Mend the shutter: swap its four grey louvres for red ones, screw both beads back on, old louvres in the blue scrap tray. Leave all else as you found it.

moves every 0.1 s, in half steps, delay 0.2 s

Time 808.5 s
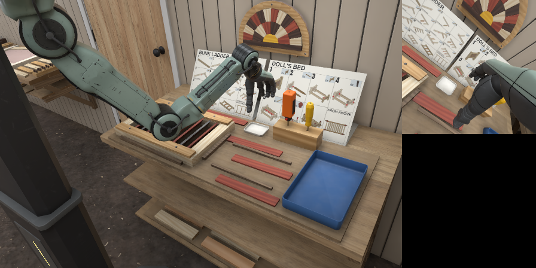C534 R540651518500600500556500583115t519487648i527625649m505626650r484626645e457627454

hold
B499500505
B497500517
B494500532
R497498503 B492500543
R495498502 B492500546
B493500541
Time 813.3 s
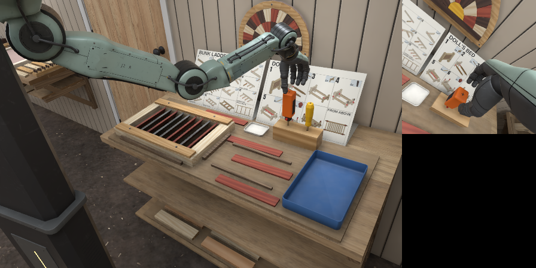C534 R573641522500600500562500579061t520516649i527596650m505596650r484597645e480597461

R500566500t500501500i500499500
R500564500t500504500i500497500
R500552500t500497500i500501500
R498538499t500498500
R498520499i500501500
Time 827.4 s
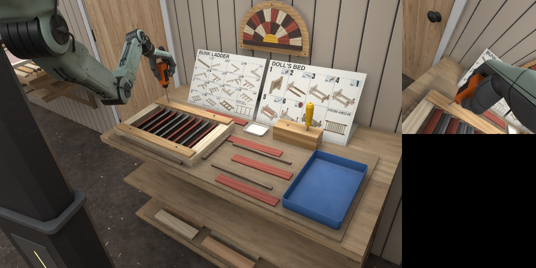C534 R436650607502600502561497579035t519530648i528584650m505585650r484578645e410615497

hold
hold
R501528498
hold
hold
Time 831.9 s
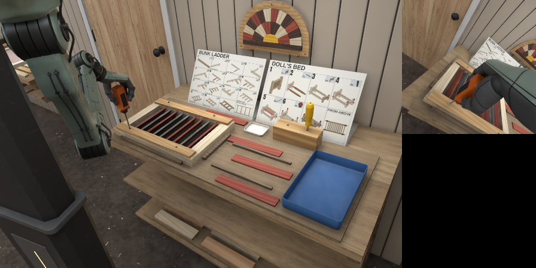C534 R394651553501600502561497579035t519530648i528584650m505585650r484578645e395639454

hold
R500520500
hold
hold
hold
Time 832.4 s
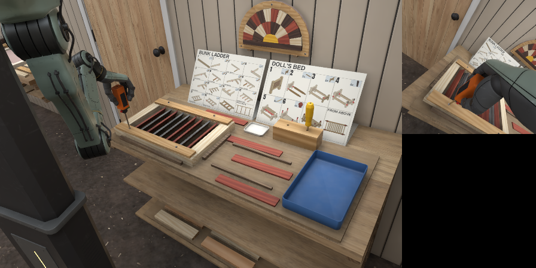C534 R393651553501600502561497579035t519530648i528584650m505585650r484578645e395639454

hold
R501520498
hold
hold
hold
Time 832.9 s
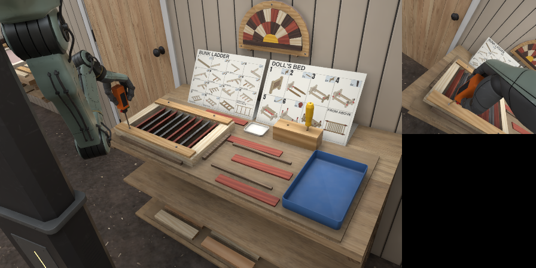C534 R393650553501600502561497579035t519530648i528584650m505585650r484578645e395639454

R500520500
hold
hold
hold
hold
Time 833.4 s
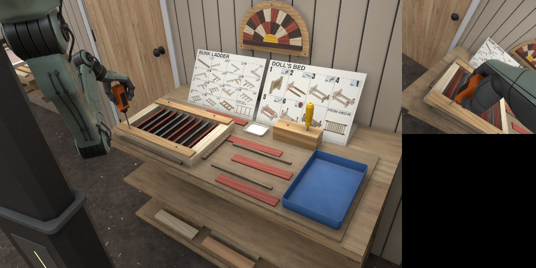C534 R393650553501600502561497579035t519530648i528584650m505585650r484578645e395639454

hold
hold
R500520500
hold
hold
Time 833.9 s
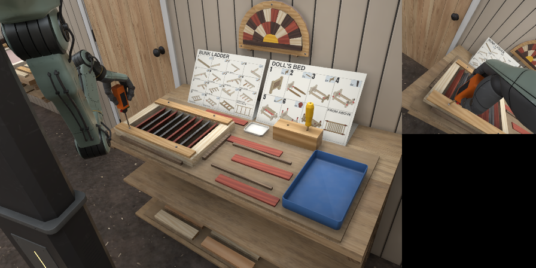C534 R393650553501600502561497579035t519530648i528584650m505585650r484578645e395639454

hold
hold
hold
hold
hold
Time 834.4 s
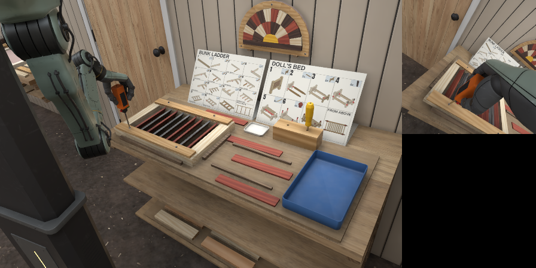C534 R393650553501600502561497579035t519530648i528584650m505585650r484578645e395639454

hold
R501492498
R507466494
R531454479
R557460455
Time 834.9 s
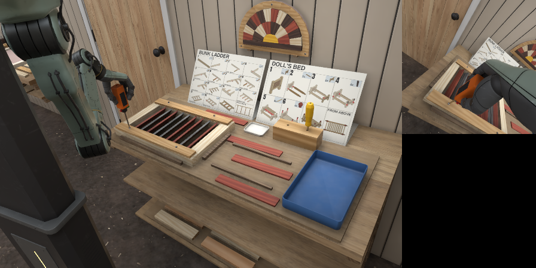C534 R394648552502600501561498579036t519530648i528584650m505585650r484578645e395639455

R578476436
R590490428
R592496429
R591496430
R589496430
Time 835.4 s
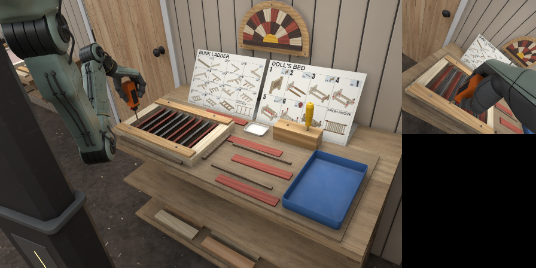C534 R410642540501600502561498579036t519530648i528584650m505585650r484578645e400641448

R587496429
R583496434
R579496438
R575498443
R571500446
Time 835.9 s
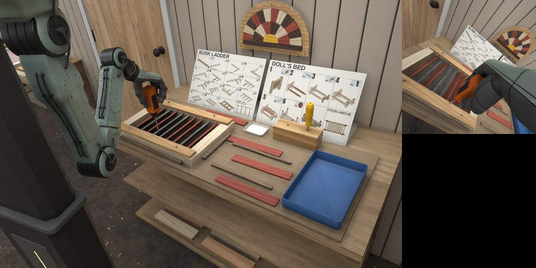C534 R437641519501600502561498579036t519530648i528584650m505585650r484578645e403643433

R557512453
R538528466
R521530483
R506514496
hold
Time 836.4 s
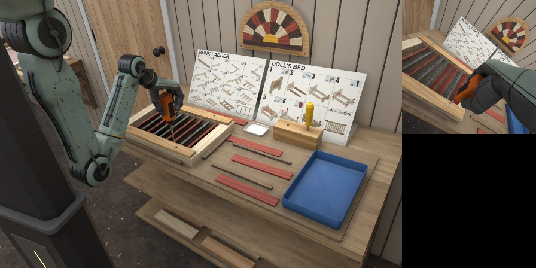C534 R452645507501600501561499579036t519530648i528584650m505585650r484578645e401643425

hold
hold
R501504498
R500510500
R499514502
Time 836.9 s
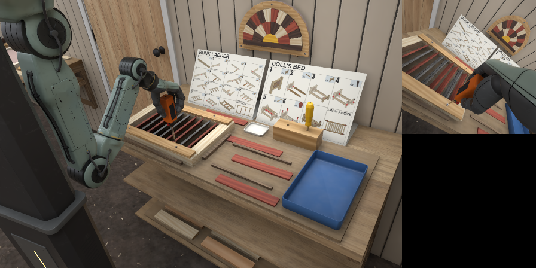C534 R453646507501600501561498579036t519530648i528584650m505585650r484578645e400643424

R500516500
R500514500
R500514500
R500516500
R501516498
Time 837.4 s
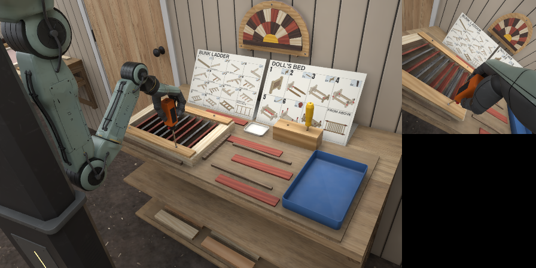C534 R453651507501600501561498579036t519530648i528584650m505585650r484578645e398643421

R499516497
R500516500
hold
hold
hold
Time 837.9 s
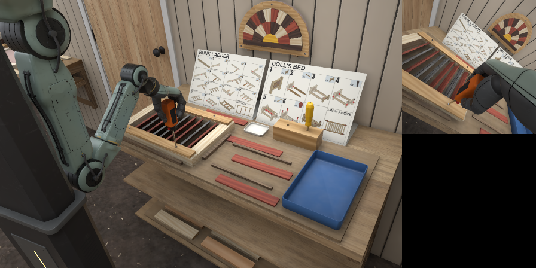C534 R453651507502600502561497579035t519530648i528584650m505585650r484578645e397643420

hold
hold
hold
R500516500
hold
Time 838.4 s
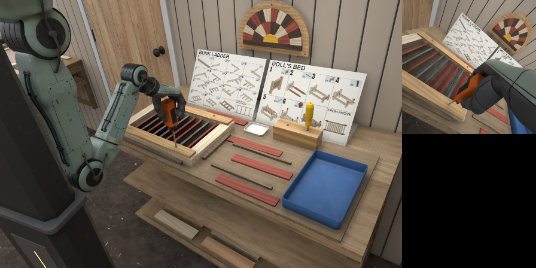C534 R453651507502600502561497579035t519530648i528584650m505585650r484578645e397643421

hold
hold
hold
hold
hold
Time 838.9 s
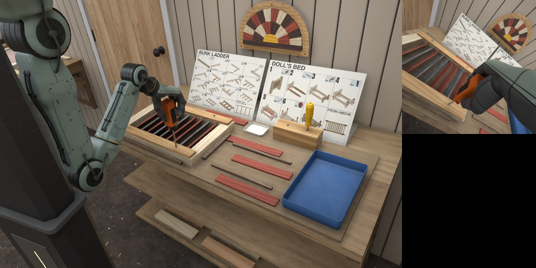C534 R453651507502600502561497579035t519530648i528584650m505585650r484578645e397643421

R500518500
hold
R500518500
hold
R500518500
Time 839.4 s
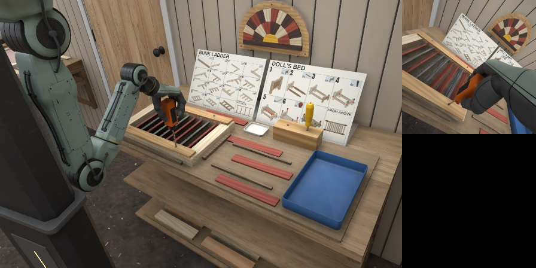C534 R453651507502600502561497579035t519530648i528584650m505585650r484578645e397643421

hold
hold
hold
R500518500
hold
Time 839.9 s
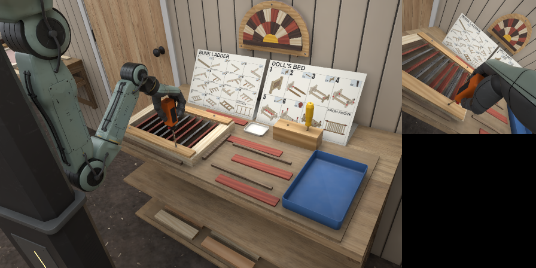C534 R453650507502600502561497579035t519530648i528584650m505585650r484578645e398643421

hold
hold
R499518497
hold
R500518500
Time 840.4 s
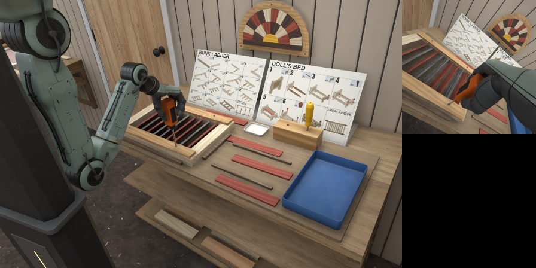C534 R453650507502600502561497579035t519530648i528584650m505585650r484578645e398643421

hold
hold
hold
hold
hold
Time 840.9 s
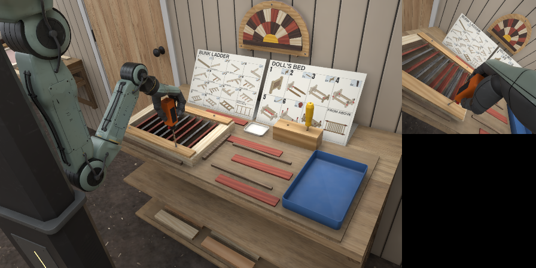C534 R453650507502600502561497579035t519530648i528584650m505585650r484578645e398643421

R500512500
R500488500
R504458500
R529436504
R559436506
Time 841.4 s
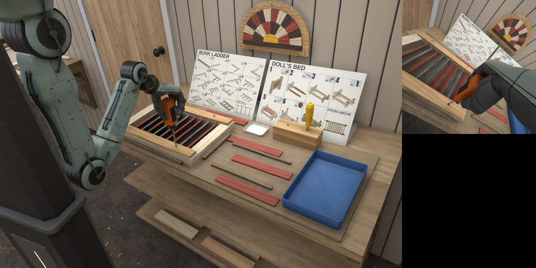C534 R453648507501600501561498579036t519530648i528584650m505585650r484578645e398643422

R589462510
R612488513
R620498515500502500500
R620498515
R618498514
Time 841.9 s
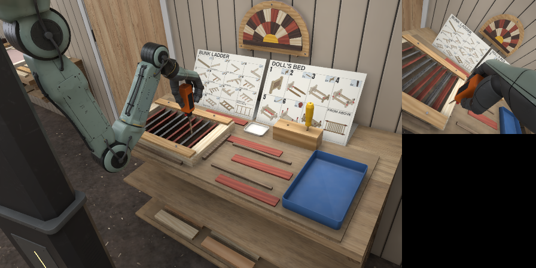C534 R475638510501600501561499579036t519530648i528584650m505585650r484578645e414642439

R618496514
R620496515501502498500
R620498515
R620498515
R618498514
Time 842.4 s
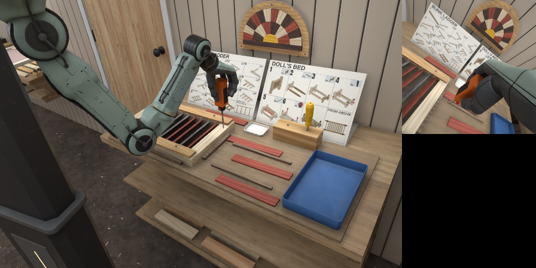C534 R508638514500600501562499578036t519530648i528584650m505585650r484578645e435635449

R617498516502502496500
R617498516
R614496514
R609496514
R601496513
